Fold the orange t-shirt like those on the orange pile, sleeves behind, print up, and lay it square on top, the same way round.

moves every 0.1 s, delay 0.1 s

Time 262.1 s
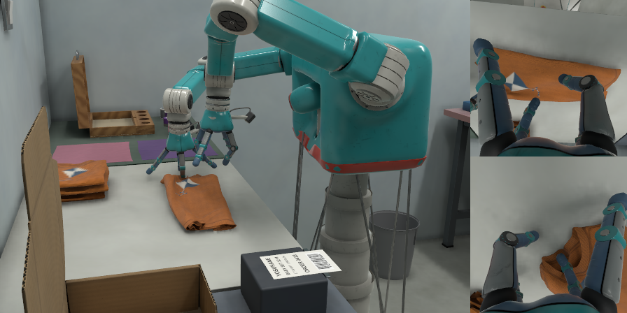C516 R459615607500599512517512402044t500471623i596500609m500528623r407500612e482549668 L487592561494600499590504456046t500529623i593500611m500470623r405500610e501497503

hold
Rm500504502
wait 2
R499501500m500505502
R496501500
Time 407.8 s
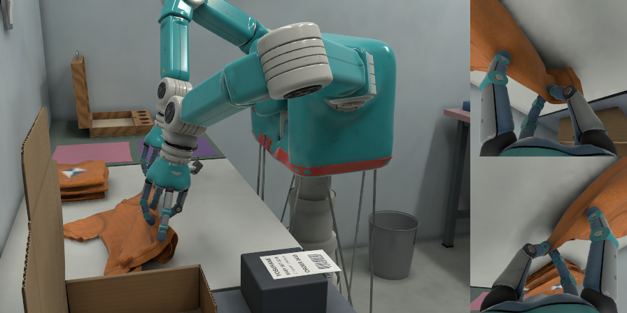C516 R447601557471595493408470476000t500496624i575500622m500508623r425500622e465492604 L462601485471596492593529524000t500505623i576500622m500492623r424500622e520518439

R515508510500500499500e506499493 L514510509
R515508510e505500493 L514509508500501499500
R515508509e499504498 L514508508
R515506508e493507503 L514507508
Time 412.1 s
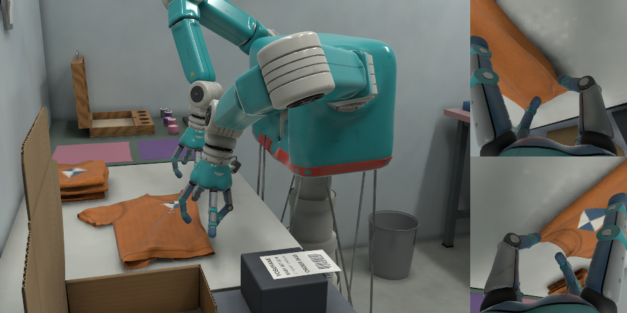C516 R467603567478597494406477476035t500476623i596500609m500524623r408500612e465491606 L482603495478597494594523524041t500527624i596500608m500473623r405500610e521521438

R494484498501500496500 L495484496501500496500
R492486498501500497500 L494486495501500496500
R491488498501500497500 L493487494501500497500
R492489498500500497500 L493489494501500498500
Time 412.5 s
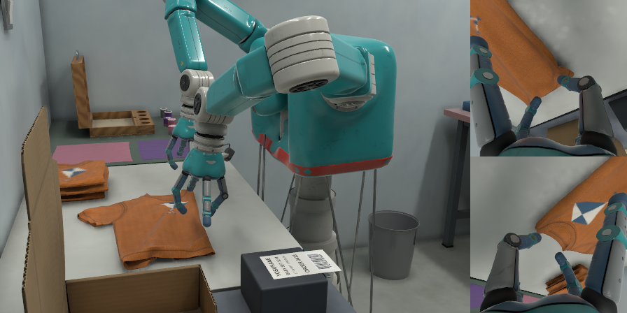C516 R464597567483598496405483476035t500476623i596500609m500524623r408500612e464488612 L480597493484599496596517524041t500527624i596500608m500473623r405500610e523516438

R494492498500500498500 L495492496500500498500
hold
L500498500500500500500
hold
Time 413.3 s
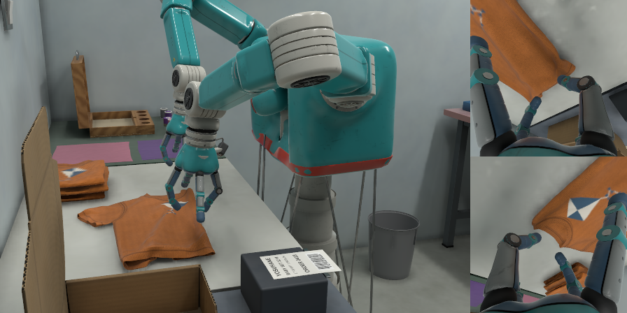C516 R461595566486599496404485476035t500476623i596500609m500524623r408500612e461489616 L477595491486599496596515524041t500527624i596500608m500473623r405500610e523514438

R487500494501500498500 L485500491501500498500
R486501493501500498500 L483500490501500498500
R485501492501500498500 L481500489501500498500
R484502492501500497500e494512500 L481500489500500497500
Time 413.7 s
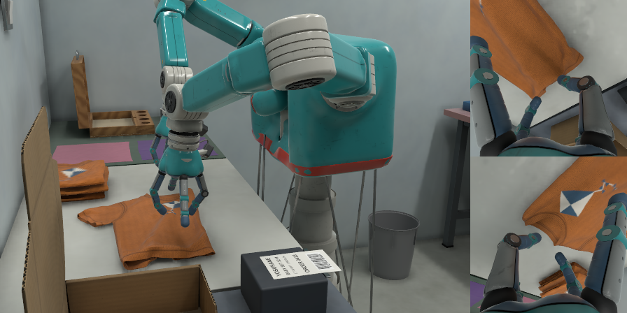C516 R455596563489599497404489476035t500476623i596500609m500524623r408500612e458493618 L470595487489599498596511524041t500527624i596500608m500473623r405500610e522515439

R483504492500500497500 L481501489500500497500e490501505
R483505492500500497500 L480501489501500497500
R484505492501500497500 L481502490501500497500
R485506493501500498500 L483505490
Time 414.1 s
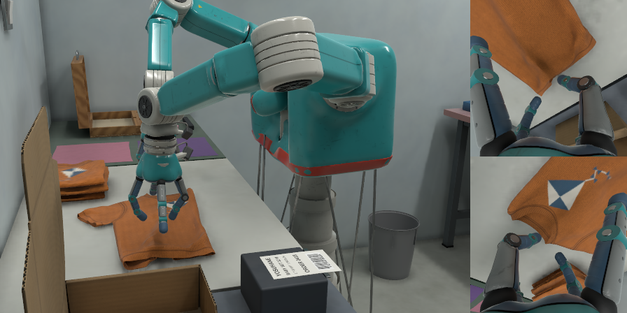C516 R448598560494600498403493476035t500476623i596500609m500524623r408500612e455499618 L462596483494600499597506524041t500527624i596500608m500473623r405500610e518516441

R486507493500500498500 L484506491500500498500
R488509494 L486507492500500498500
R489510495500500499500 L487510493500500498500
R490510495501500499500 L489512494
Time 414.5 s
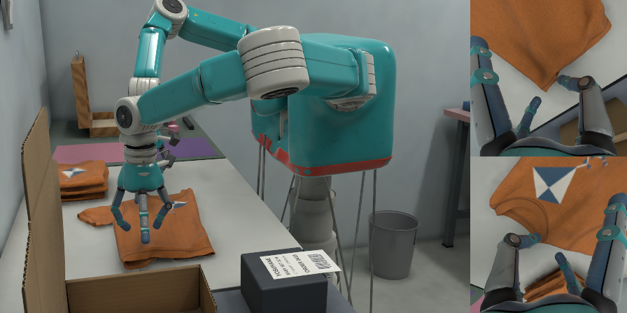C516 R441602557497600499403497475035t500476623i596500609m500524623r408500612e452507617 L454600479498600499597502524041t500527624i596500608m500473623r405500610e513519443

R491511496501500499500 L490511495500500499500
R493510497500500499500 L492510496
R495508497500500499500 L494509497501500499500
R497505498 L497506498
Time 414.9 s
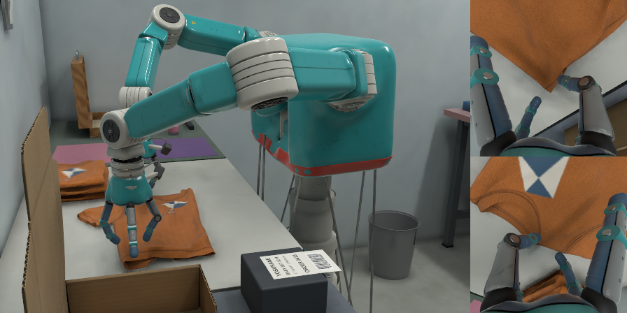C516 R437607556499600500403500476035t500476623i596500609m500524623r408500612e451513615 L449606476500600500597500524041t500527624i596500608m500473623r405500610e509523445

L499502499
R500500501 L500499500
hold
hold
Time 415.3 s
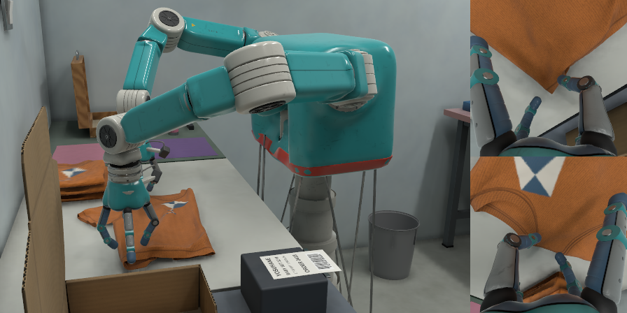C516 R437608555500600500403500476035t500476623i596500609m500524623r408500612e451515614 L449607476500600500597500524041t500527624i596500608m500473623r405500610e508525445

R501500500 L501501500
R501503500 L500504499
R501505501 L500506498
R500506501 L500508498
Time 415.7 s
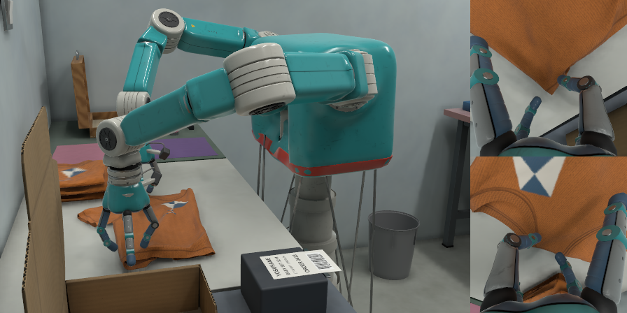C516 R437610555500600500403500476035t500476623i596500609m500524623r408500612e451516614 L448609476500600500597500524041t500527624i596500608m500473623r405500610e508526445

R500507501 L500509499
R501507501 L500509499
R501507501 L500508498
R501506501 L500508498
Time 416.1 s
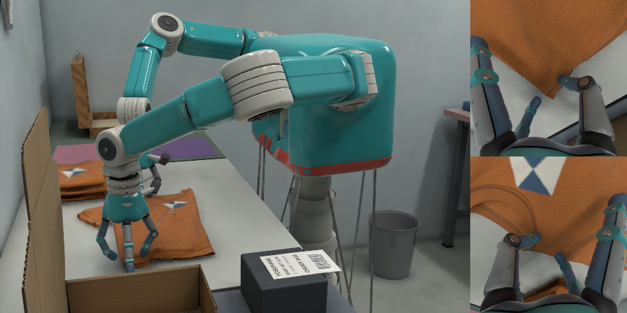C516 R437613556500600500403500476035t500476623i596500609m500524623r408500612e450519614 L448613475500600500597499524041t500527624i596500608m500473623r405500610e507528446

R501505501e501502496 L500507498
R501504500 L500505499
hold
R501502501
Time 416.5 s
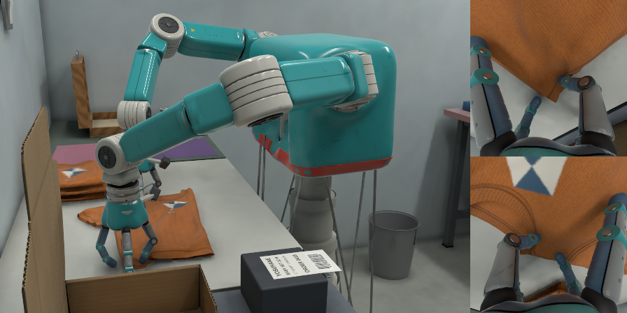C516 R437615556499600500403499476034t500476623i596500609m500524623r408500612e450519613 L448616474500600500597500524040t500527623i596500608m500473623r405500610e507530446

R501502501500500499500
R501502501m500501501
hold
Rt500503501m500497501r495500496 Lt500495500m500504500
Rt500504501m500496501
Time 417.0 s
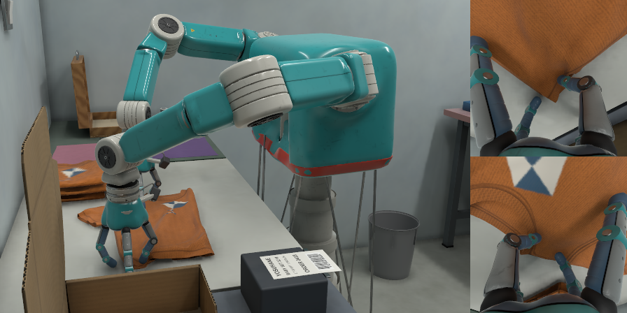C516 R436615556500600500403500475034t500476623i596500609m500523623r408500612e450520613 L448616474501600501597499524040t500527623i596500608m500473623r405500610e506530446

Rt500505500 Lt500495500m500505500
Rt500505500m500496500 Lt500495500m500505500
Rt500505500m500495500 Lt500495500m500505500
Rt500505500 L501500500t500495500m500505500
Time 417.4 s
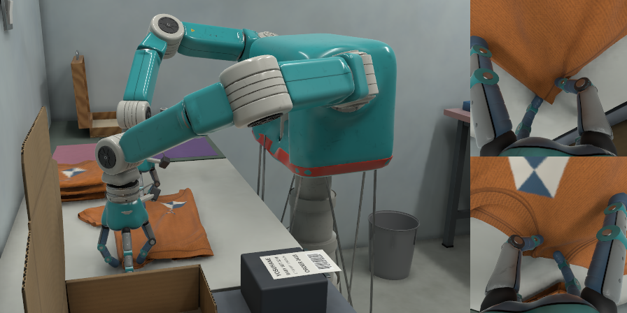C516 R436615556500600500403500475025t500481623i596500609m500519623r404500609e450520613 L448616474500600501597499524030t500521623i596500608m500478623r405500610e506530446

Rt500505500m500496500 Lt500495500m500505500
Rt500504500m500496500 Lt500496500m500505500
Rt500504501 Lt500496500m500505500
Rt500504501m500497501 Lt500496500m500505500
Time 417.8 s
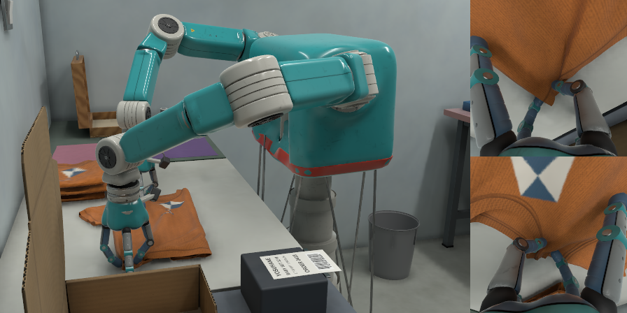C516 R437615556500600500403500476013t500488623i596500609m500514622r404500609e450520613 L448616474500600500597499524018t500515623i596500608m500484623r405500610e507530446

Rt500504501m500497501 Lt500496501m500505500
Rt500504500m500496500 Lt500496501m500505500
Rt500505500m500496500 Lt500496501m500506500
Rt500505500m500495500 Lt500495500m500506500
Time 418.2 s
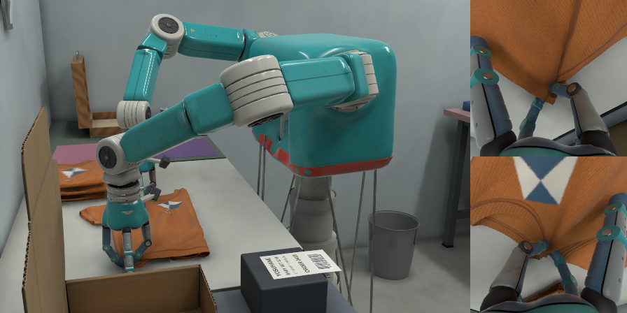C516 R437615556500600500403500476004t500493623i596500609m500510623r404500609e450520613 L448616474500600500597500524007t500509623i596500608m500489623r405500610e507530446

Rt500499500 Lt500495500m500506500
Rt500507496m500491495 Lt500495500m500508501
Rt500519488i497500503m500476483r502500502 Lt500500499m500509500
Rt500528479i495500504m500466469r505500504 Lt500491495i499500501m500514493r499500499
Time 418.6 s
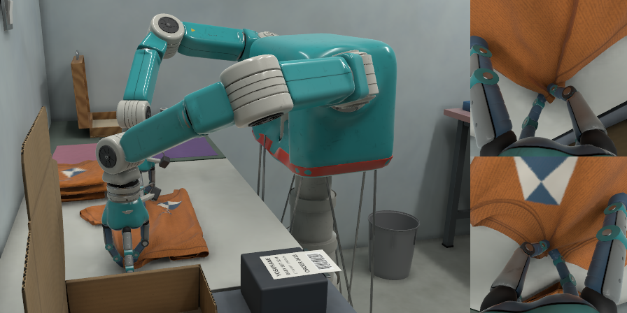C516 R436615556500600500403500476002t500493624i596500609m500508624r404500609e450520613 L448616474500600500597500524001t500506625i596500608m500492626r405500610e507530446

Rt500529477i495500504m500463466r507500506 Lt500479486i496500504m500528478r501500501
Ri495500504 Lt500469478i495500504m500538462r504500503
Ri495500504r505500504 Lt500469475i495500504m500541458r506500505
Ri495500504r505500503 Li495500504r506500505
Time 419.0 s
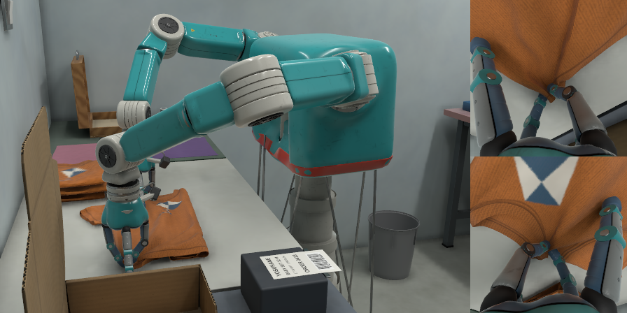C516 R437615556500600500403500476000t500495623i591500613m500508623r410500614e450520613 L448616474500600500597500524000t500506624i594500611m500493626r406500611e507530446

Ri494500504r504500503 Li495500504r505500504
Ri496500503 Li495500504r505500503
Rr504500502 Li494500504
Ri498500501r502500501 Li495500503r502500501
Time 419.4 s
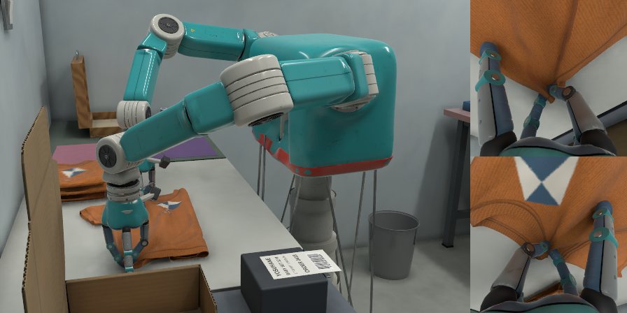C516 R437615556500600500403500476000t500495624i585500617m500508623r414500617e450520613 L448616474500600500597500524000t500506624i588500615m500493626r413500616e507530446

Ri499500500 Lr505500503
Rr503500501 Li496500502r506500503
Ri498500501r504500502 Li496500502
Ri495500502r504500502 Li496500502r504500502
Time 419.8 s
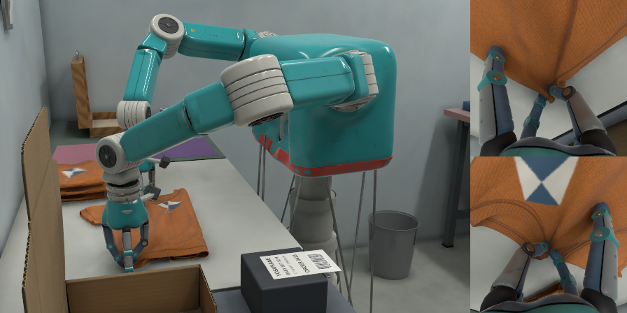C516 R437615556500600500403500476000t500495624i583500618m500508623r417500618e450520613 L448616474500600500597500524000t500506624i583500618m500493626r418500619e507530446

Ri495500503r504500502 Li496500502r504500502
Ri496500502r504500502 Li496500502
Ri496500502 Lr503500501
Ri497500501r503500501 Li497500501
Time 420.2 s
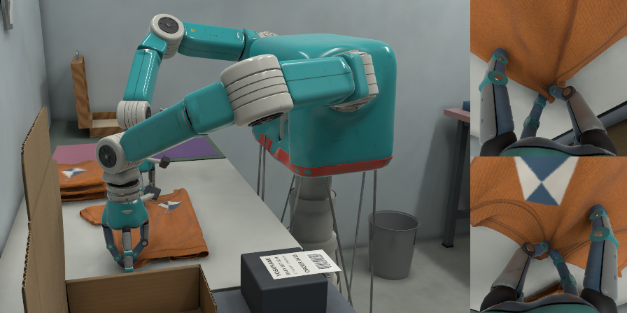C516 R437615556500600500403500476000t500495624i579500621m500508623r423500621e450520613 L448616474500600500597500524000t500506624i578500621m500493626r423500622e507530446

hold
Ri498500501
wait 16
R501502501 L501497500500500499500e499496501
R501500501 L501492500500500498500e498494502
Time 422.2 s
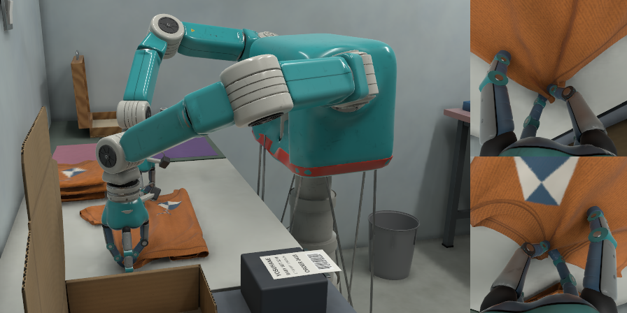C516 R437615556500600500403500476000t500495624i576500622m500508623r425500622e450520613 L448616474500600500597500524000t500505624i575500622m500493626r425500622e507530446

R501499501 L500487501500500497500
R501498501 L500484502501500498500
R501496501 L502483501501500497500
R501494501 L503481501501500497500
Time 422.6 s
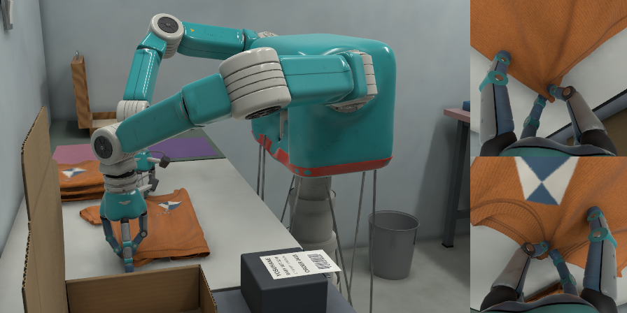C516 R437615556500600500403500475000t500494624i576500622m500508623r425500622e450519613 L448610475504600501597496524000t500505624i575500622m500493626r425500622e506527446

R501494501 L503480502501500497500
R502494501 L504479503501500496500
R502493500 L505479502501500496500
R501493500 L506479503501500496500
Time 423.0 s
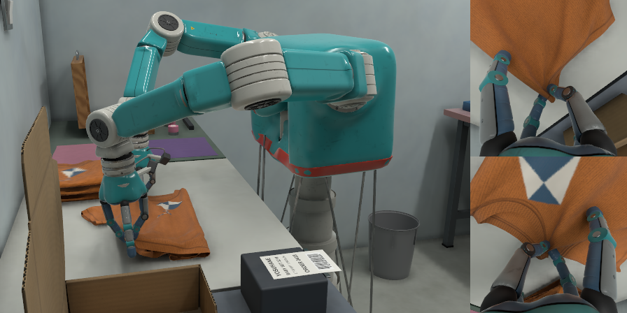C516 R437613556500600500403500476000t500494624i576500622m500508623r425500622e450518614 L449602476509600503597490524000t500505624i575500622m500493626r425500622e507524447

R501493500 L508479504501500496500
R502494500 L510479505501500495500
R502494500 L512479506501500495500
R501494501 L513481506501500496500
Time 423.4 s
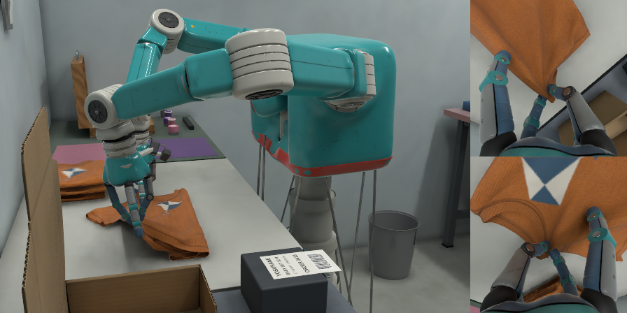C516 R437610556500600500403500476000t500494624i576500622m500508623r425500622e450516614 L453593477516599504596484524000t500505624i575500622m500493626r425500622e508520446

R501494501 L514483505501499497500
R502494500 L513484506501499497500e507489498
R502495500 L513485506501500497500
R501496501 L513486506
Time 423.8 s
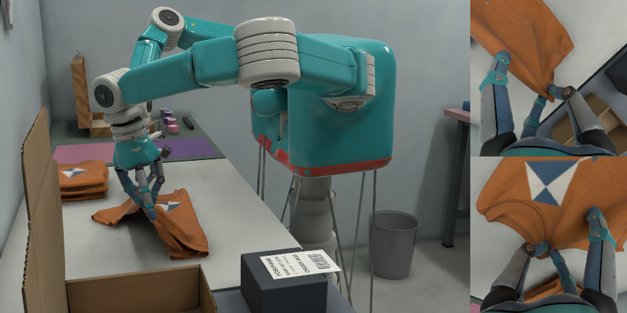C516 R438608556500600500403500476000t500494624i576500622m500508623r425500622e451515615 L459586480521598505595479524000t500505624i575500622m500493626r425500622e511516445

R501496501 L513489505500500498500
R502496500 L512490505500500498500
R502496500 L511491505501500498500
L509493504
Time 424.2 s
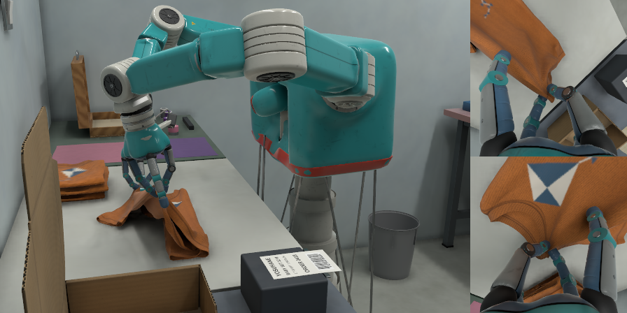C516 R438607556500600500403500476000t500494624i576500622m500508623r425500622e451514615 L464582482523597506594476524000t500505624i575500622m500493626r425500622e513513445

R501498501 L506496502
hold
hold
hold
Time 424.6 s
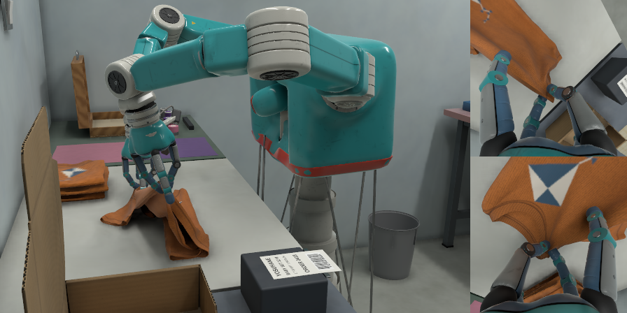C516 R438607556500600500403500476000t500494624i576500622m500508623r425500622e451514615 L466581482524597506594475524000t500505624i575500622m500493626r425500622e514512444

hold
hold
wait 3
L501498500
hold
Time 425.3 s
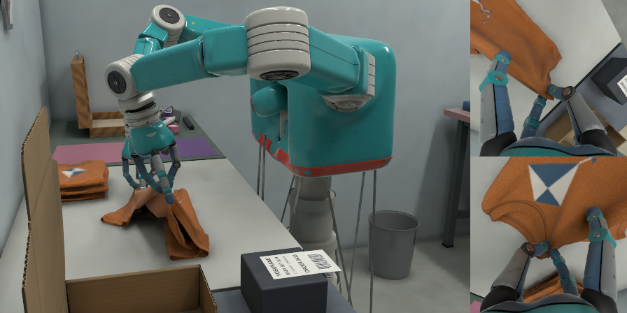C516 R438607556500600500403500476000t500494624i576500622m500508623r425500622e451514615 L466581482524597506594475524000t500505624i575500622m500493626r425500622e514512444

hold
Lt500471476
hold
hold
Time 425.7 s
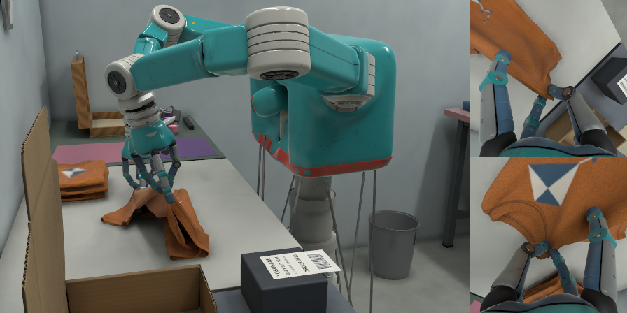C516 R438607556500600500403500476000t500494624i576500622m500508623r425500622e451514615 L466581482524597506594475524000t500505624i575500622m500493626r425500622e514512444

hold
hold
hold
hold
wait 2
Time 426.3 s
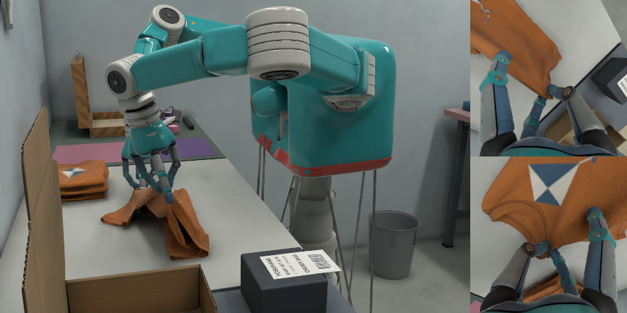C516 R438607556500600500403500476000t500494624i576500622m500508623r425500622e451514615 L466581482524597506594475524000t500505624i575500622m500493626r425500622e514512444

hold
R503496500 L502496500
R504493501 L503493501500500501500
R505490501500500499500 L505490501
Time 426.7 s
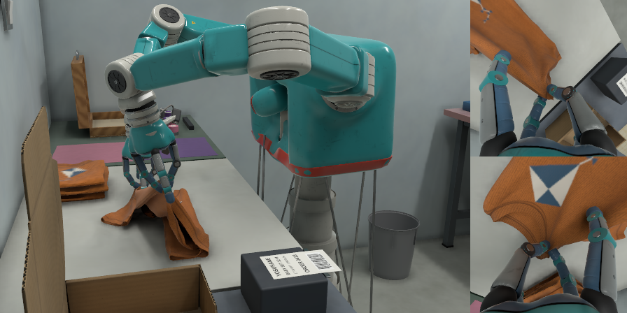C516 R439606556500600500403500475000t500494624i576500622m500508623r425500622e451513615 L466580482524597506594475524000t500505624i575500622m500493626r425500622e515512444

R505490501501500498500 L505489501499500502500
R506489502501500498500 L505488501499500502500
R507488502 L506487501
R507487502500500498500 L506486501500500502500
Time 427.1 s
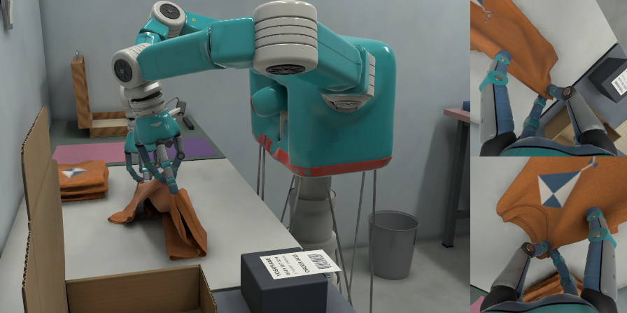C516 R441602557503600501403503475000t500494624i576500622m500508623r425500622e451511617 L468576483522597505595478524000t500505624i575500622m500493626r425500622e517510443

R507486501e502491502 L506485501
R507486502501500498500e503490501 L506485501499500502500
R508487502501500498500 L507485501499500502500
R507487502501500498500 L507486501499500502500
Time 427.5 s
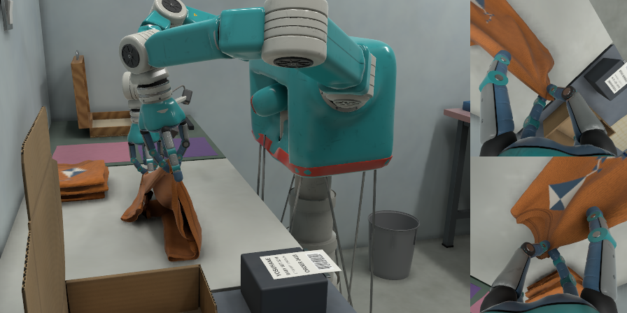C516 R444597558505600501403506475000t500494624i576500622m500508623r425500622e452507618 L470570483519598504595481524000t500505623i575500622m500493626r425500622e520507442

R507487501501500498500 L506486501500500502500
R507489501t500529476 L505488500500500502500
R506490501500500498500 L505489500
R504491501 L504490501499500501500
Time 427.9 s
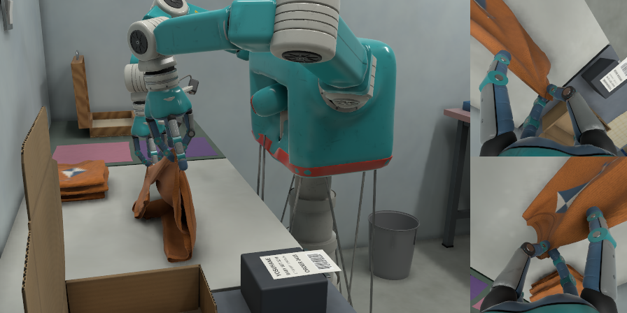C516 R447592558508600502403508475000t500494624i576500622m500508623r425500622e452504619 L472565483516599504596484524000t500505623i575500622m500493626r425500622e524505441

R503492501 L503491501e503494501
R503495501 L503495500500500501500
L502497500
hold
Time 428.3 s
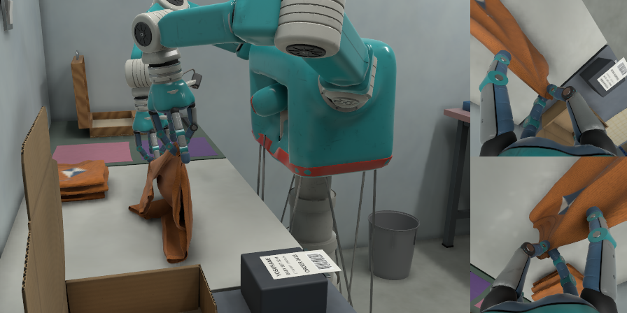C516 R448590558509600502404509475000t500494624i576500622m500508623r425500622e453503620 L473563483515599504596485524000t500505623i575500622m500493626r425500622e526503441

hold
hold
hold
hold
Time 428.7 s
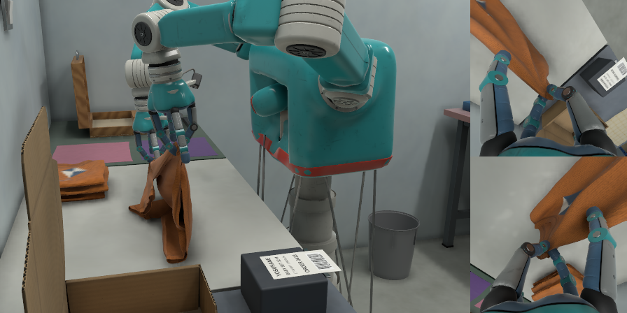C516 R448590558509600502404509475000t500494624i576500622m500508623r425500622e453503620 L473562483515599504596485524000t500505623i575500622m500493626r425500622e526504441

hold
hold
hold
hold
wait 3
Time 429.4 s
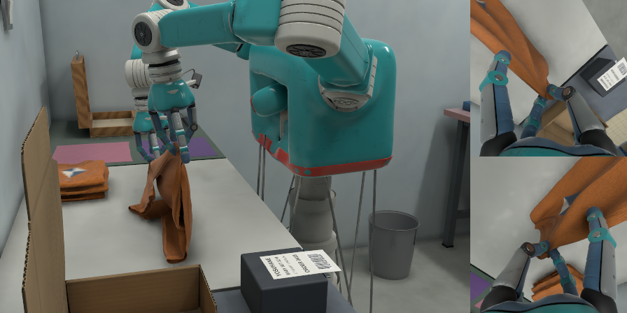C516 R448590558509600502404509475000t500494624i576500622m500508623r425500622e453503620 L473562483515599504596485524000t500505623i575500622m500493626r425500622e526504441

hold
hold
hold
hold
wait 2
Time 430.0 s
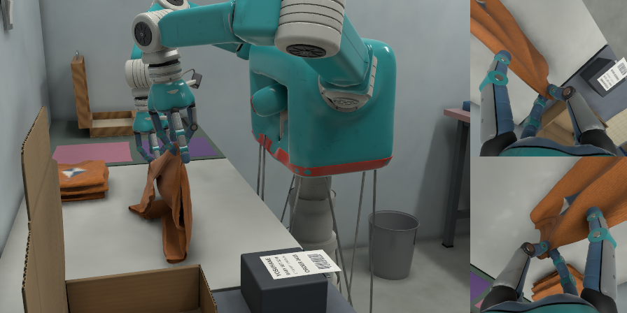C516 R448590558509600502404509475000t500494624i576500622m500508623r425500622e453503620 L473562483515599504596485524000t500505623i575500622m500493626r425500622e526504441

hold
hold
hold
hold
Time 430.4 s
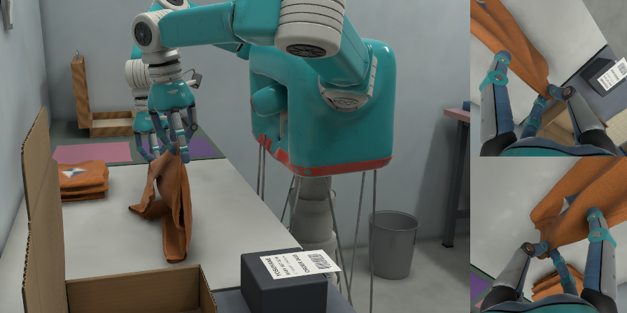C516 R448590558509600502404509475000t500494624i576500622m500508623r425500622e453503620 L473562483515599504596485524000t500505623i575500622m500493626r425500622e526504441

hold
hold
hold
hold
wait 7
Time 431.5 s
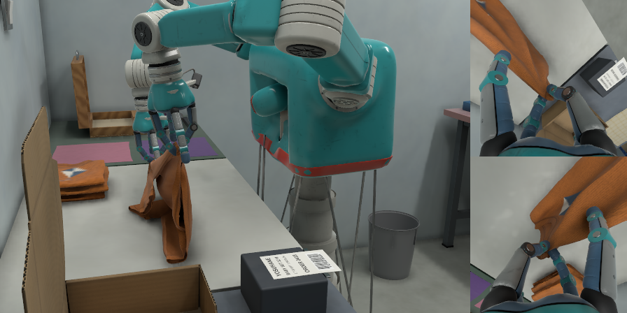C516 R448590558509600502404509475000t500494624i576500622m500508623r425500622e453503620 L473562483515599504596485524000t500505623i575500622m500493626r425500622e526504441

hold
hold
hold
hold
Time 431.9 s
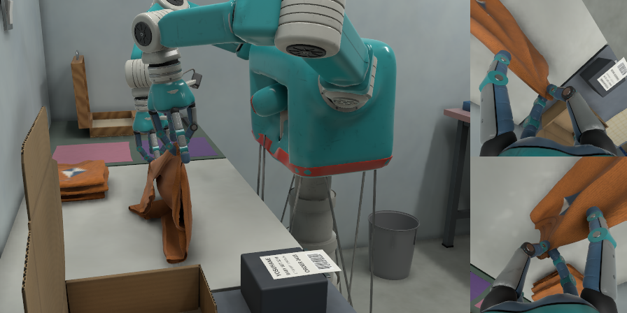C516 R448590558509600502404509475000t500494624i576500622m500508623r425500622e453503620 L473562483515599504596485524000t500505623i575500622m500493626r425500622e526504441

hold
hold
hold
hold
